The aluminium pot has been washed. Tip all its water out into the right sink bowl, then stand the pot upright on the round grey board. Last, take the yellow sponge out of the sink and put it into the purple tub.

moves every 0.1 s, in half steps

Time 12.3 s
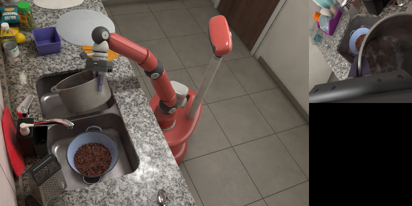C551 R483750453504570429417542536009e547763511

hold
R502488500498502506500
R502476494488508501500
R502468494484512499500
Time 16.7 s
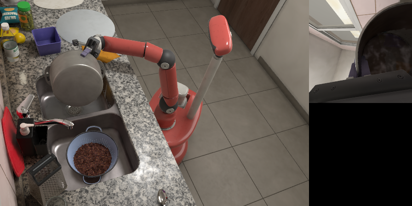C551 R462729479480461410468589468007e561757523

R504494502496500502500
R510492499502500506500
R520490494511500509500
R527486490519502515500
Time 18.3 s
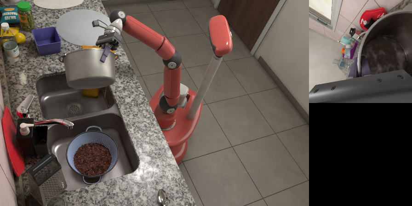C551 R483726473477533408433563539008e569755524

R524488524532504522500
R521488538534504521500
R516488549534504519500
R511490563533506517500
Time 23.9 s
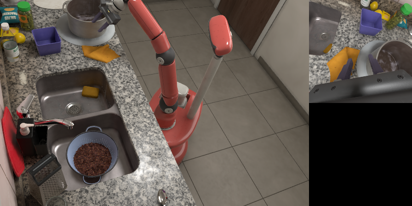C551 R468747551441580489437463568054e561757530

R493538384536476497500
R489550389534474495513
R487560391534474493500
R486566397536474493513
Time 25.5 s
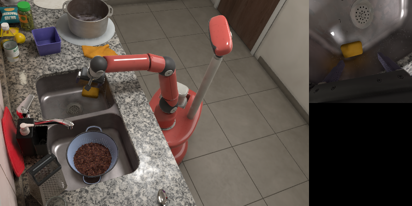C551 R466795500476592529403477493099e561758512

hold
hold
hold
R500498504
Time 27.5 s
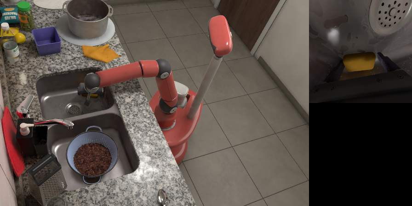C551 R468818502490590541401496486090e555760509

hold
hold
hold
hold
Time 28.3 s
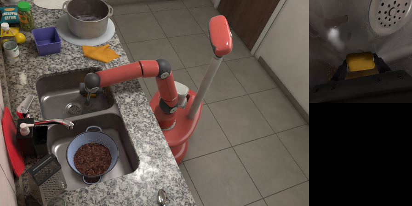C551 R468817502490590541401496486070e555760509

R505462486498500502500
R504442478491504507500
R500430476485510513500
R494426480474516522500
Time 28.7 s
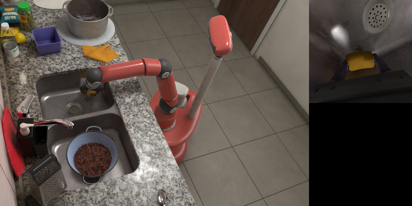C551 R468805498485592535401488491070e557760509

R487428485466522529500
R481426489460526531500
R479424492458526531500
R478420496458528531500
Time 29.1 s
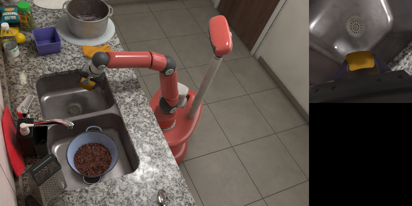C551 R464790495468594513407467515070e562758514

R474420500458530531500
R467420509460532529500
R463420519460532527500
R456420532458532525500
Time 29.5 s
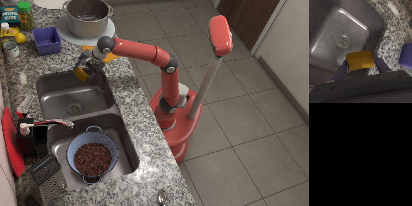C551 R457774498451587496422458546070e564757517

R451420544458534523500
R444424553460536521500
R439430559460536521500
R435436567457536519500
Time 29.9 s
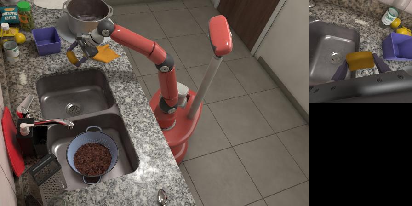C551 R445758509435575486444465575070e559758519

R432440574457538519500
R430448576459538519500
R428456578460536521500
R428466580458534521500
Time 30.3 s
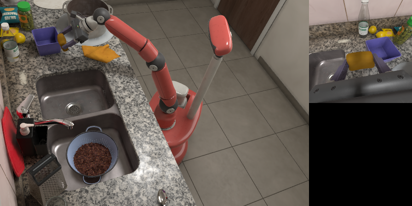C551 R430748525422561485470485594070e548761522

R428476580460534521500
R435488571464532521500
R445498561467528519500
R458502550473522516500
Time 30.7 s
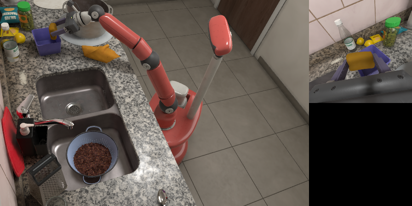C551 R417747540412546489492508599070e542764526

R467504539481516512500
R484502521489510507500
hold
R502496500500500502500
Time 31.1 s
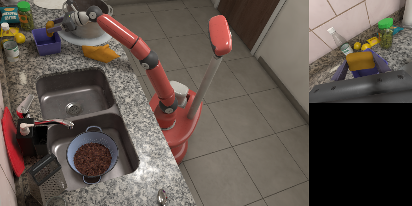C551 R414748543409541491497515599070e541765527

hold
R502498500
hold
hold
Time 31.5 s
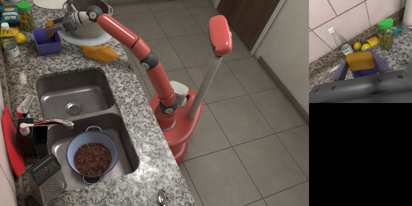C551 R414747544409541491497515599070e541765527

R504498498
R504498496
hold
hold
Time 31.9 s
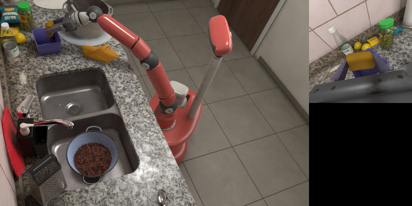C551 R414747543409541491497515599070e541765527

hold
R492520499502500498500
R480540498502500494500
R472552496501500492500
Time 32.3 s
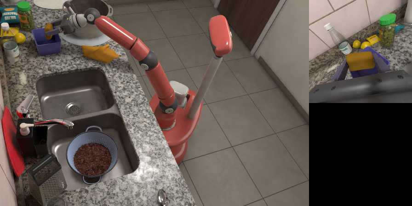C551 R411753543411544491497514599070e539766526

R474548498499500492500
R482538497500500494500
R486530497500500496500
R490524497502500496500
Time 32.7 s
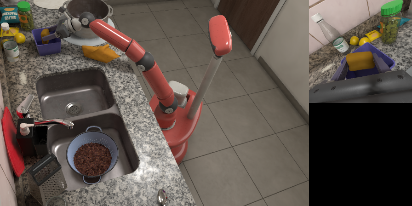C551 R407761542413548491498514599070e536768526

R490522499
R494512500
R500502500
R504496500500500500500
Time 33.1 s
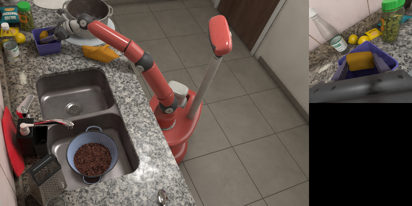C551 R405764542413549492498514599070e534769526

hold
hold
hold
hold
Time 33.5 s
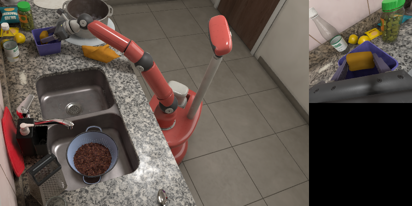C551 R405764542413549492498514599070e534769526

R502498502
R500498502
hold
hold
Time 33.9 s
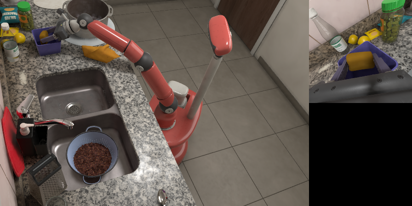C551 R405763542413549492498514599070e534769526

hold
R502498500500500500514
hold
hold
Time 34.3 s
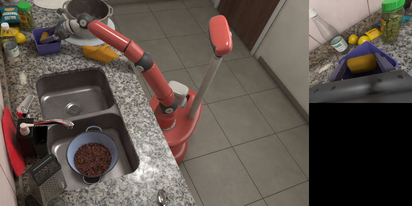C551 R405763542413549492498514599084e534769526

R502500502
R504496502
R514478503500500504500
R526456502498500506506
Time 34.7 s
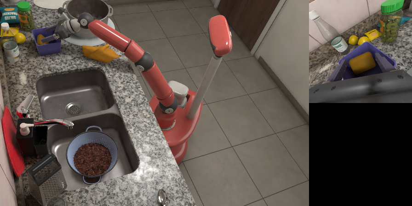C551 R406762543413548492498514599084e534769526

R544434502499500510500
R558428503499500510510
R576438500
R586458495500500500510
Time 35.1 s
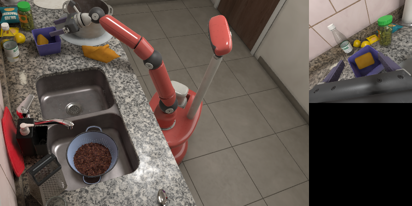C551 R419748543410543491497514599107e545763526

R580478492500500496500
R566490493
R536498497500500496500
R514498499
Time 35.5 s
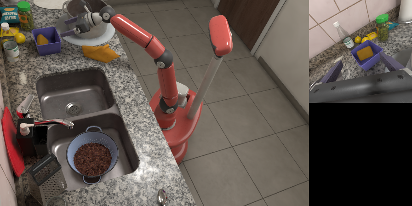C551 R431746541411545491498515599110e558758525

hold
hold
hold
hold
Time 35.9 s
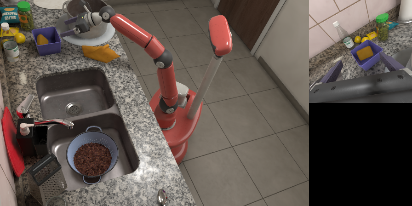C551 R430746541411545491498515599110e558758525

hold
hold
hold
hold
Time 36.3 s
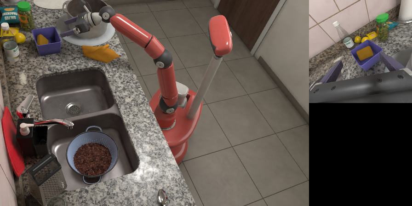C551 R430746541411545491498515599110e558758525

hold
hold
hold
hold
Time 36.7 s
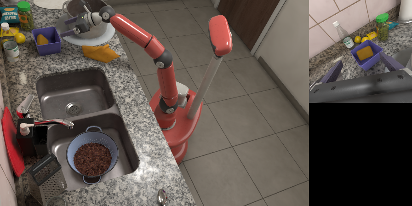C551 R430746541411545491498515599110e557758525

hold
hold
hold
hold
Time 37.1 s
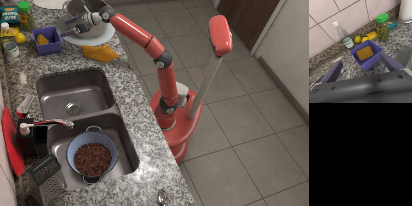C551 R430746541411545491498515599110e558758525

done
